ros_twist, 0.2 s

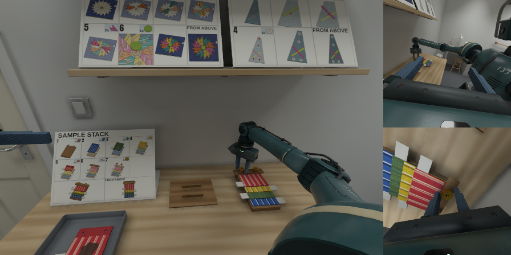R 455 -580 67, -2 2 -100, 98 18 -2, 34. L 397 61 414, -39 -92 -7, -92 39 3, 110. Base. Camera 106 -52 534, 76 -51 -39, -56 -83 0

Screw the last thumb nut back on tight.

right_twist: {linear: {x: 0.002, y: -0.001, z: 0.000}, angular: {x: 0.00, y: 0.00, z: 0.01}}
right_gripper: {position: 0.022}
left_twist: {linear: {x: 0.000, y: 0.000, z: 0.000}, angular: {x: 0.00, y: 0.00, z: 0.00}}
left_gripper: {position: 0.110}
cmd_vel: {linear: {x: 0.000, y: 0.000}, angular: {z: 0.00}}
